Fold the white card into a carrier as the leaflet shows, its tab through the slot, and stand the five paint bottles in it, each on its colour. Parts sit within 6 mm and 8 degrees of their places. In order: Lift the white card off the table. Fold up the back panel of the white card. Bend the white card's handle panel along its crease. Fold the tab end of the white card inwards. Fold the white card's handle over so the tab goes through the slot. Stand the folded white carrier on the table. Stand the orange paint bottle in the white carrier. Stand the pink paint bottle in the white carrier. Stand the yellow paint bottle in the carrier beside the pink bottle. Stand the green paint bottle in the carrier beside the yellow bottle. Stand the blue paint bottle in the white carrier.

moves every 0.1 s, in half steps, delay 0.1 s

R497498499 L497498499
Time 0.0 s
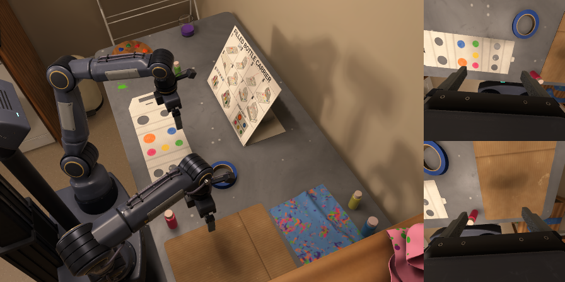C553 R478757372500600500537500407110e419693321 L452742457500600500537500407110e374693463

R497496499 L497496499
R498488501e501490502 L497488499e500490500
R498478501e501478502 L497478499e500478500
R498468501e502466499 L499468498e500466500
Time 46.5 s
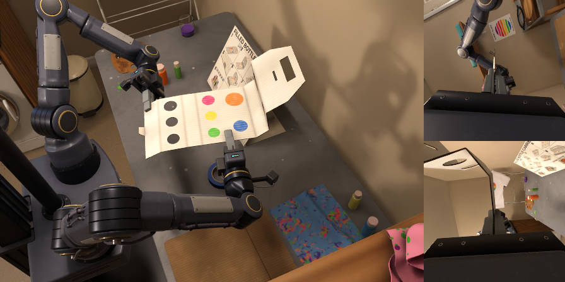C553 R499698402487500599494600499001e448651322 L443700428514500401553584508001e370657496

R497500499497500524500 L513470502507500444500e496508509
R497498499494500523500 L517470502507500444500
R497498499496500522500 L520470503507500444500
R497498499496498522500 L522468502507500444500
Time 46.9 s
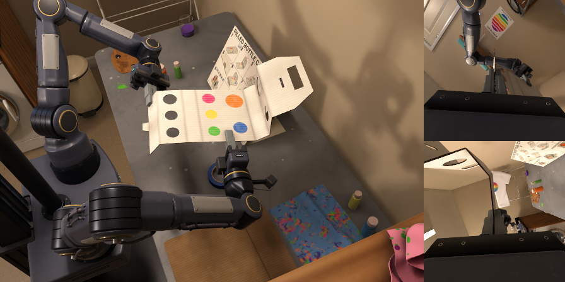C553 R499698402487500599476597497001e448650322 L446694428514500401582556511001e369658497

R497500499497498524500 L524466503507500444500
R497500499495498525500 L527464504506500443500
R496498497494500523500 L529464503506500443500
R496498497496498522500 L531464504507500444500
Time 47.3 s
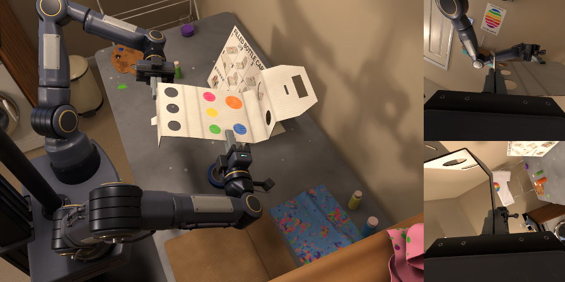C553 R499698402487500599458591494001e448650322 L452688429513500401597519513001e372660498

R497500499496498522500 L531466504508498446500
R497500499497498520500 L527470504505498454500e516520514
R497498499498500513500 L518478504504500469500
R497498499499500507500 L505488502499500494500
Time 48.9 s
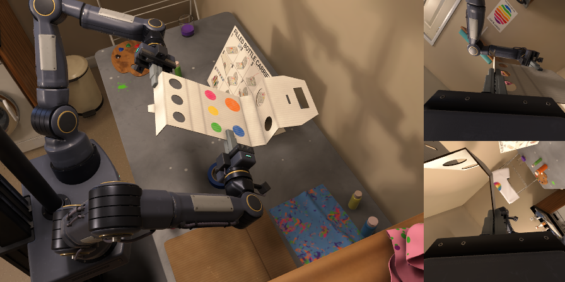C553 R499698402487501599443582492001e448650323 L452678429514500401570571510001e369652490

L493492499497500533531e495496496
L496494500499500519500
L497498499
hold
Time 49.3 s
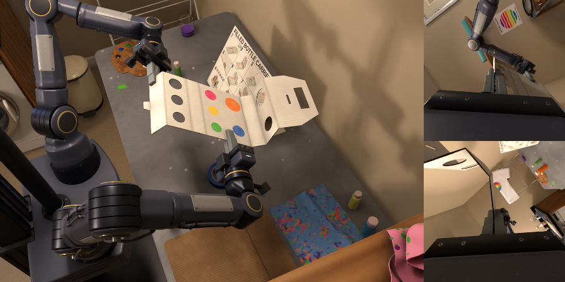C553 R499698402487501599443582492001e448650323 L451677429514500401553584507001e368651490

hold
hold
hold
hold
L493498522
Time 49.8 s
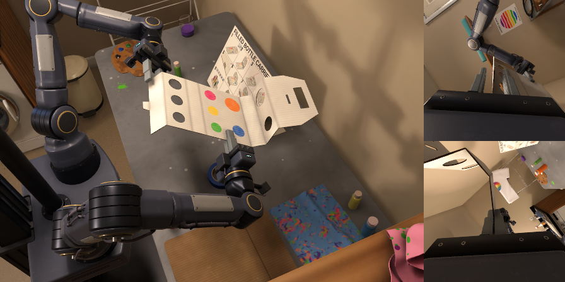C553 R499698402486501599443582491001e448650323 L451677429514500401553584507032e368651490

L489498544
R496498500 L489500562501500493500
L491500561502500483500
R496498502 L495498546505500466500
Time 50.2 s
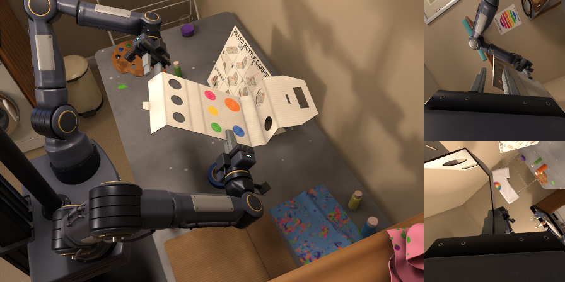C553 R499698402486501599443582491001e448650323 L449677438514500401556582508032e367652491

R496498502 L499496523506500452500
R494498501 L503496505508500446500
R494498501 L504498503509500443500
R495498503500498500500 L504498503511500443500e499514516
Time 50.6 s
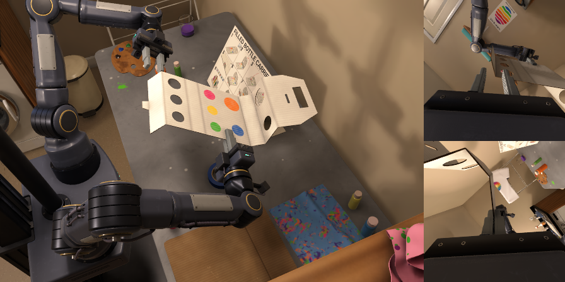C553 R498698403486501599443582491001e447650323 L450676443514500401581558512032e367654493

R495500503 L502496504510498441500
R493500504 L502498504510498441500
R493498504 L502498504508500442500
R493498504 L502496504508500442500
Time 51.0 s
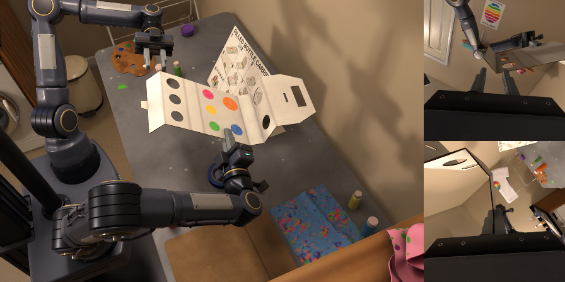C553 R497698404485501599443582491001e448650323 L451676444515500401597518515032e366657496

R495500503500498500500 L502498504509498443500
R493498504 L502498504511498443500
R493498504 L502496504511500443500e500520518
R493498504 L502496504510500441500
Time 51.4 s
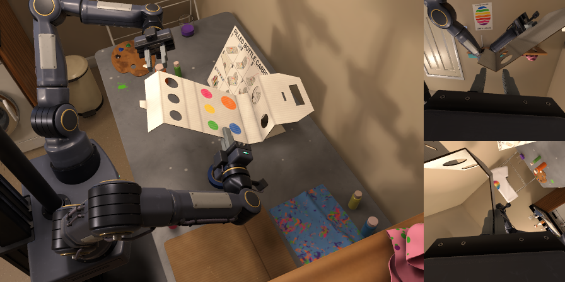C553 R496698405484501599443582490001e448650323 L452676445516500401596476516032e366660499

R495498503502498499500 L503498505510500441500
R495498503 L504498503511498443500
L505498502511498443500
R494498501 L505496493508500446500
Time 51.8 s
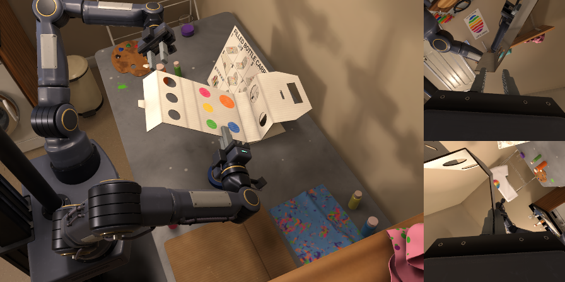C553 R496698406483500599444582490001e448650324 L453675446517500401577438513032e365663502

L506496481507500453500
R496498502 L508498460507500469500
L508498442505500484500
L508498442502500495500
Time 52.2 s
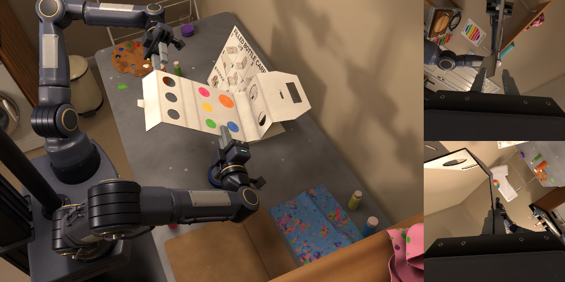C553 R495698406483500599444582490001e448650324 L455675441517500401556418510032e368664503

L506498452499500498468
L503500471
hold
hold
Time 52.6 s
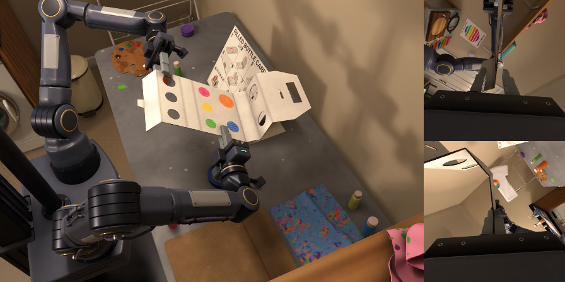C553 R495698406483500599444582490001e448650324 L456675433517500401555417510032e370664502

hold
L497498499
hold
R497498499
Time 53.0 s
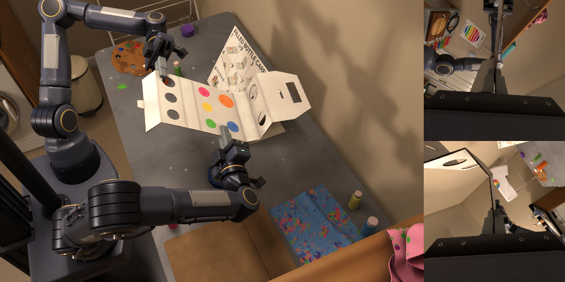C553 R495698406483500599444582490001e448650324 L456675433517500401555417510001e369664502

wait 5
L498498496
hold
hold
hold
R496498500501498497500 L499496498498500514500
R496498500501498493500 L500492500495498530500
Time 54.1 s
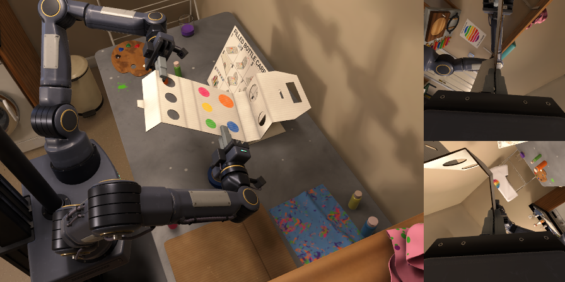C553 R495698406483500599444582490001e448650324 L456675433517500402558419510001e369663502

R494498501503498489500e502498508 L502490499494498544500e502488490
R494498501504498487500 L504492500491498552500
R495498503504498487500 L507494501491498557500
R494496501504498487500 L509496500492498558500
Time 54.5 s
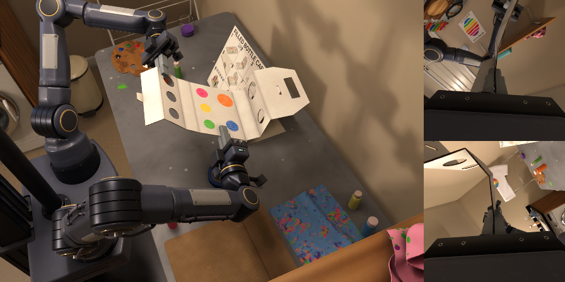C553 R494698407482500598452587491001e448650325 L458673433519500402582444516001e370660499

R494496501504498487500 L511498499492498558500
R494496501504498487500 L512500501492496558500
R493496504504498487500 L513504502491496557500
R494496501504498487500 L513508502491496557500
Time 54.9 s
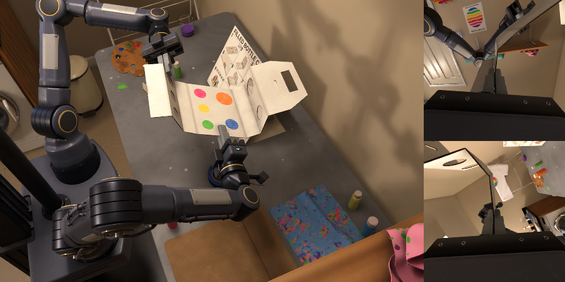C553 R494698407480499598461592493001e448650325 L461673433520500402597483519001e372658497

R494496501504498487500 L514510502492496558500
R494496501505498488500 L514512502491496557500
R493498504502498487500 L515516503491496557500
R493498504502498487500 L515518503489496557500
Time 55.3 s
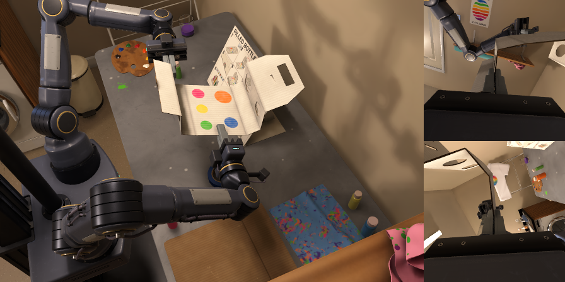C553 R493698407479499598470595495001e448650324 L464675434521501402595525521001e375657495

R492496502504498487500 L513520502489496557500
R492498502504498487500 L513520502491496557500e514504502
R494498501502498487500 L513522502490496555500
R495498503503498489500 L511524503488496556500
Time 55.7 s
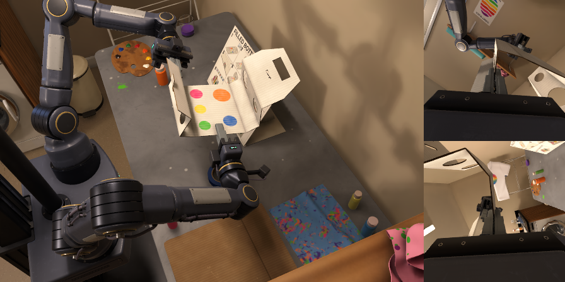C553 R492698408478499598480598497001e449650324 L467679435522502403576562519001e378658495

R495498503502498487500 L510526502488496556500
R494498501502498487500 L508526503488496556500
R494496501502498487500 L505526502488496554500
R494498501502498487500 L503528501487496557500
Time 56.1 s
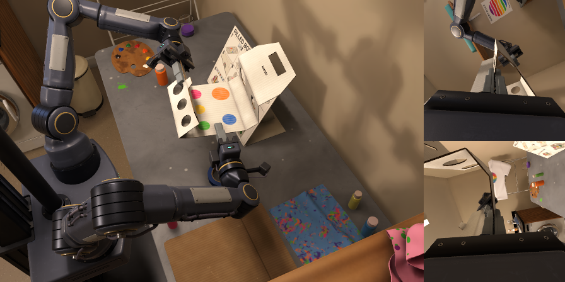C553 R492697408477498597488599499001e449650324 L469685436524502403545588513001e381659495

R494498501502498487500 L501530502487496557500
R494498501502498487500 L500530500488496554500
R495498503502498487500 L498526501490496546500
R492498502503498485500 L496520500493496538500
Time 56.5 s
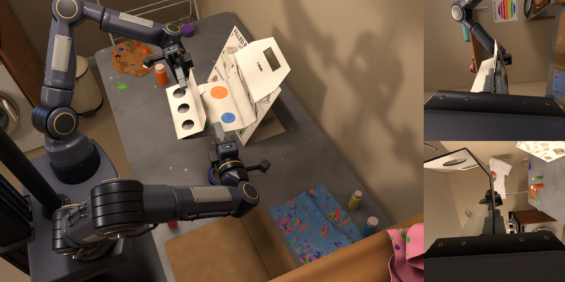C553 R491697408476498597497600501001e449650324 L469691437525502403509599505001e383659495

R490498503505498479500 L496506502497496515500
R488496504506496472500 L499492503502496490500
R486496507508494460500 L505482506507494467500
R484494508511492451500 L510478511512492453500e489506508
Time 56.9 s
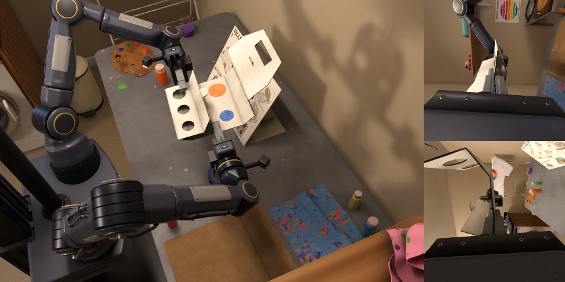C553 R490697409474498597516599506001e449651324 L469691437526502404511599505001e382658495

R483494507511492456500 L514482513513492455500
R482496505507494467500 L513488511510492463500
R480498501498494492500 L498486505507494474500
R477502499491496521500 L480478497505494479500
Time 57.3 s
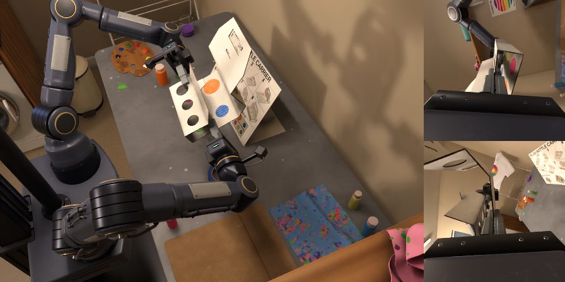C553 R488696410471500596536593511001e448650324 L471688440530500405535593511001e380659496

R470504495486496541500 L467472493506496481500
R468506494481496550500 L461466491506496481500
R466506495480496556500 L461464491506496481500
R468506494480496556500 L464464492506496481500
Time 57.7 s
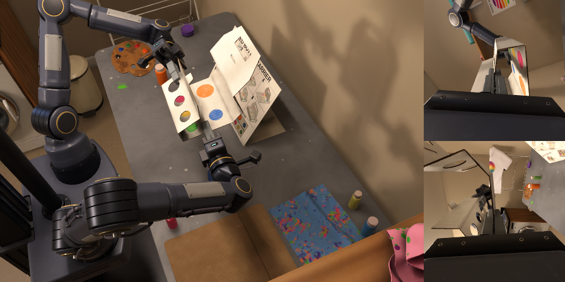C553 R482698410469501595503600500001e446649324 L464682438532499405546588515001e372654492

R468508494478496557500 L467464493508496480500
R469508496479496554500 L470466495508496480500
R469508496480496556500 L475466495508496480500
R468508494480498556500 L478468496509496479500
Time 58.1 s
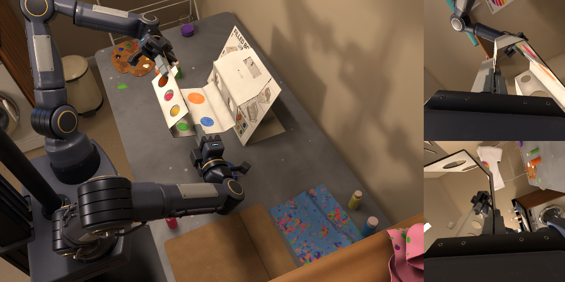C553 R476700409466502594463592485001e444647324 L458675437535499406556581519001e364648486

R468508494480498556500 L480468497509496479500
R468506494480496556500 L483472498510496481500
R469508493480496556500 L486474498510496481500
R469508493479498554500 L488480499510498484500
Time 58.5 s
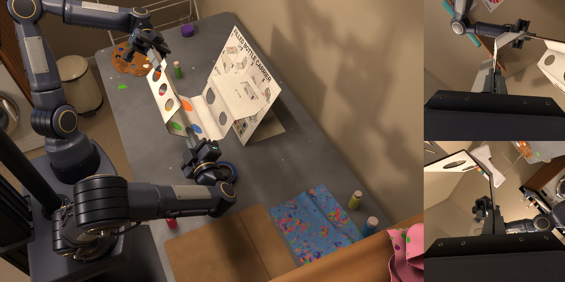C553 R469702408464501593430566472001e442646324 L455669437537499407565571525001e359644480

R475506495483498545500 L493484499509498486500
R478504498487498536539 L493488499508498489500
R487502498492498520500 L495494498505500493500
hold
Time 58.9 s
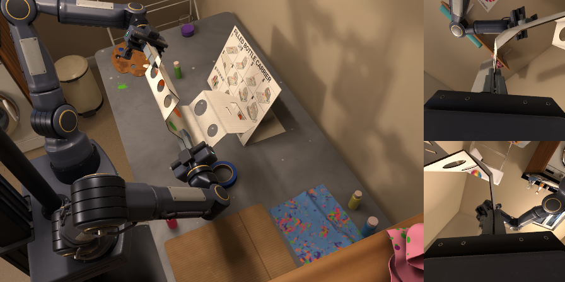C553 R465703407463500593416543466001e441646324 L454667437538500407570565529001e358643477

hold
hold
hold
hold
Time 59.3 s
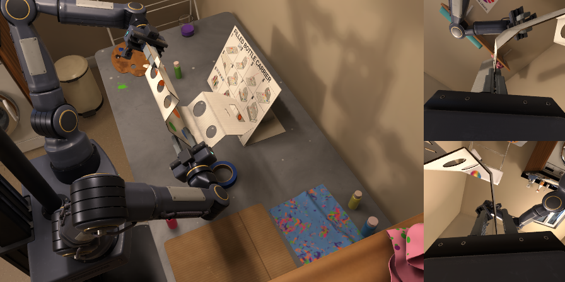C553 R465703407462501593416542466040e441646324 L454667437537501407571565529001e358643477

hold
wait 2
R507500478
R517500455
R530502441501500497500
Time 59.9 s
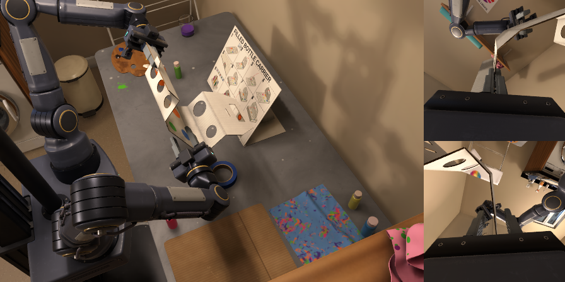C553 R467703404462501593416542466040e441646323 L454667437537501407571565529001e358643477

R541506445503500494496
R558518472508500485500
R574528504510500477500
R589538528513500468500
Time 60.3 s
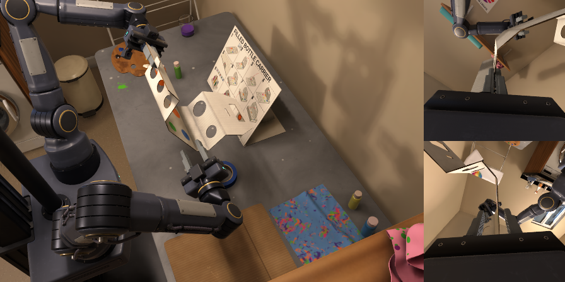C553 R477706396462500593420550467036e449651323 L453667437538501407571564529001e358643477

R595542539515500465500e580562533
R601546542518502461500e582570536 L497498499
R598544541516502462500e575576535
R596542540516502462500e568582535
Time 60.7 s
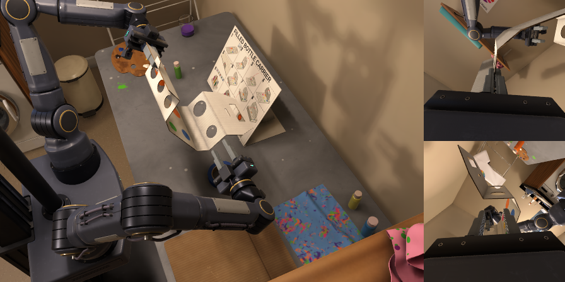C553 R498715404462500593436572474036e466666330 L454667437538501407571565529001e358643477

R588540542515502465500
R563530548511502474500
R532520558509502482500
R499508568
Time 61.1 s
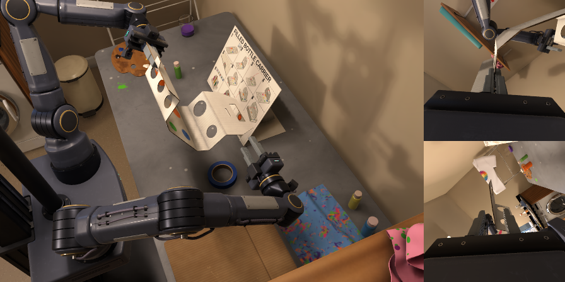C553 R514723413462499593453586481036e475680337 L454667437538501407571565529001e358643477

R478500575
R473496564499502498500
R478498548499500498464
R488498524
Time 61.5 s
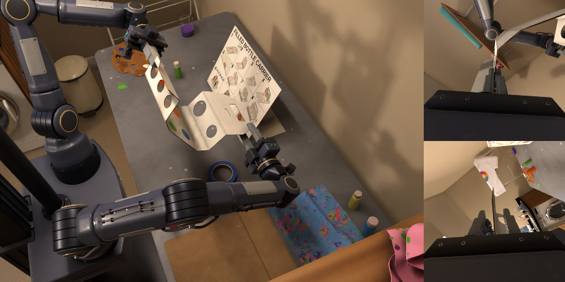C553 R511723427463499593456588483036e475679342 L454667437537501407571565529001e358643477

hold
hold
hold
hold
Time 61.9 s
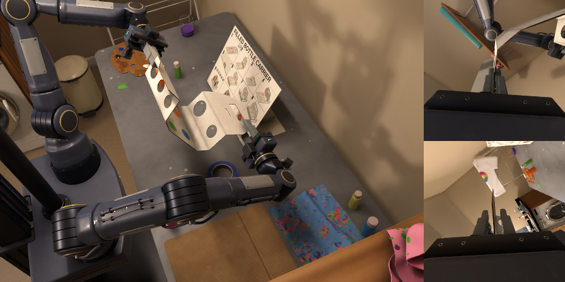C553 R510724429463500593456588482009e475679343 L454667437537501407571565529001e358643477

hold
hold
hold
hold
R508478503505500488500
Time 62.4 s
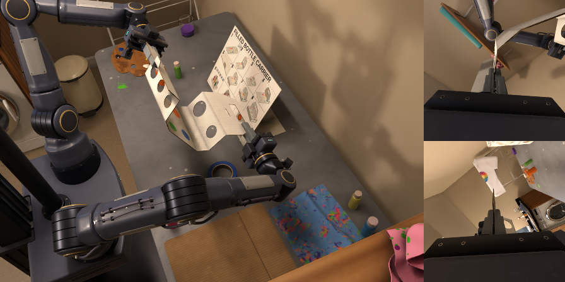C553 R510724429463500593456588483001e475679343 L454667437538500407571565529001e358643477

R520454508510500477500 L497500499
R529428512516500462500 L500502500
R531414511520500451500 L500506500499500503500
R528404510521502446500 L501510502498500505500
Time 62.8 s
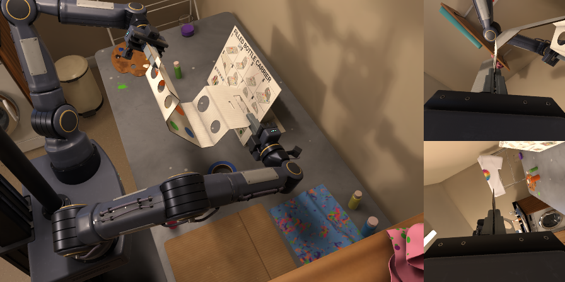C553 R516710431463500593480598492001e475677344 L454668438538500407570565529001e358643478

R520404508523502445500 L503514501498500505500
R512408505523500445500e489482510 L505520502497500506500
R505414502523500445500 L507524501496500509500
R496420497523500445500 L508528503497500511500
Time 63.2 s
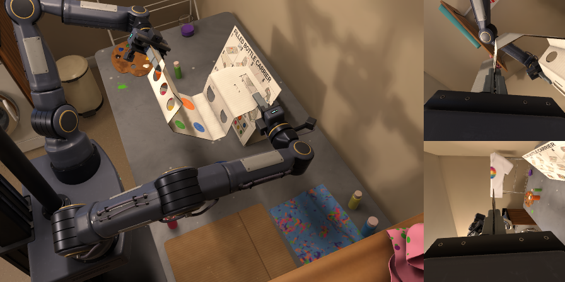C553 R519691432463500593520598508001e472673345 L456672438538500407567570527001e360645481

R488426495523502445500 L508530503495500512500
R480436492523500445500 L511536503494500514500
R475442491523500445500 L513540504493500517500
R468448485523500445500 L514542506493500517500
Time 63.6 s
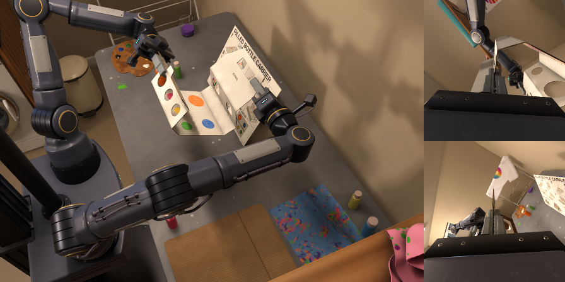C553 R516677431463500593557579523001e468667342 L458680439538500407559577524001e364649486

R462456484521502446500 L513540504493500517500e523526535
R456462480523500445500 L513542504493500517500
R451466480522500443500 L514542506492500515500
R446472479522500443500 L516540505494500514500
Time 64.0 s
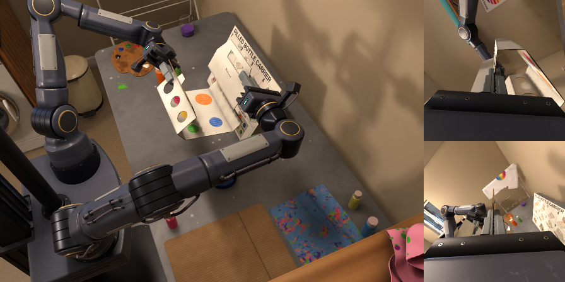C553 R508669428463500593582546533001e461659336 L462689441537500407549585520001e369654493

R442476476523500445500 L513536504494500514500
R436486473524500447500 L511534503494500514500
R436496473521500450500 L510532502496500513500
R445514477515500468500 L510528502497498511500
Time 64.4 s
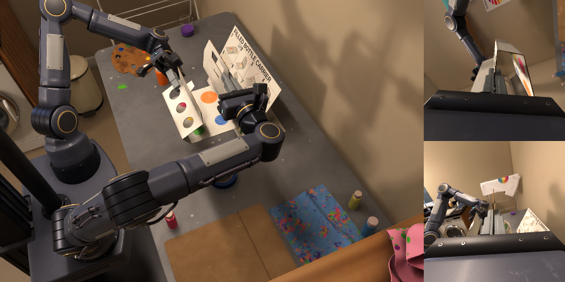C553 R496667423463500593593506537001e451651327 L465696442537500407540590516001e374658497

R455530483506500486500 L510524502496498509500
R466534486e483490493 L507516501497500506500
R472528490 L503506501
R480518492499498503500 L500502500501498502500
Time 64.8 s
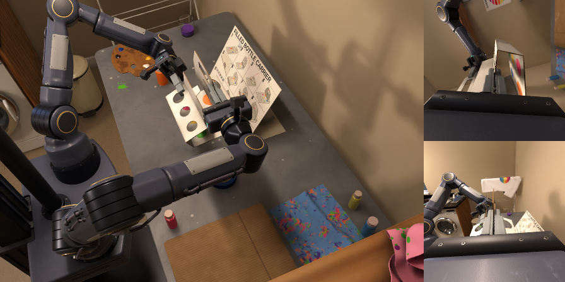C553 R488673420463500593593499537001e446649325 L466700442537500407536592514001e377661498

hold
R497500499
hold
R496498500
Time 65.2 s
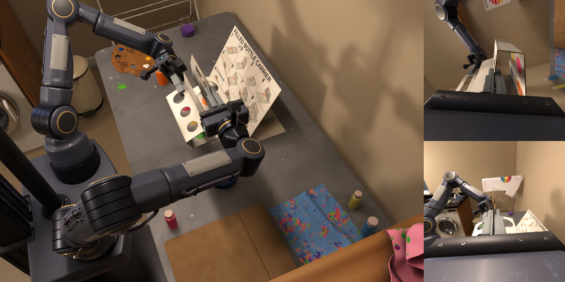C553 R487674419463500593593500537001e446649325 L467700442537500407535593514001e376661498

R491498496 L497498499500500500500
R486500494
R483504493
R483506493
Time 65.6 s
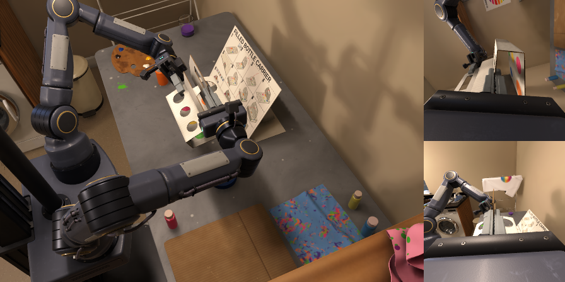C553 R486675419463500593593500537001e445648324 L466700443537500407535593514001e376661498

R486506494
R486506494
R485508492
R485508492
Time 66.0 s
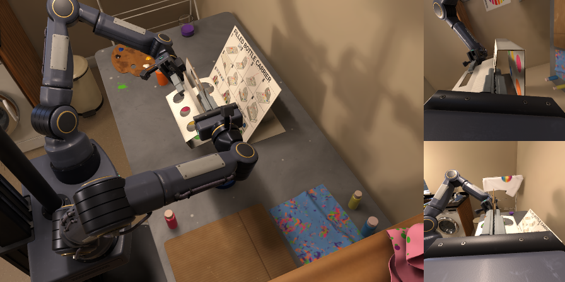C553 R483676418463500593593500537001e443647323 L466700443537500407535593514001e377661498

R486508494
R487508496
R493502499499498503500
R501496502497496504500
